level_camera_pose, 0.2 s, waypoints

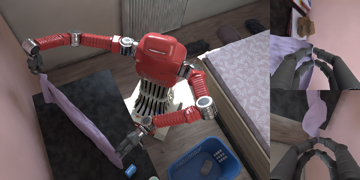R -621 1349 857, -17 98 -5, -70 -16 -70, 0, tips 19 2 146, 18 13 147, -18 5 149, -18 -5 149. L -68 1359 316, -70 24 -67, -16 -97 -18, 0, tips 18 0 146, 18 -10 147, -18 -6 147, -18 4 147. Camera 2355, 1 88 47, 100 -2 0
R345837464483598495430484430000t500500500i500500500m500500500r500500500 L483840329430524433484403482000t500500500i500500500m500500500r500500500

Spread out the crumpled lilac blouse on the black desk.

R350846469490599497429491431000t500514492i500475487m500472483r500528483 L487848334430524433483403483001t501476484i500538475m500536475r500463473
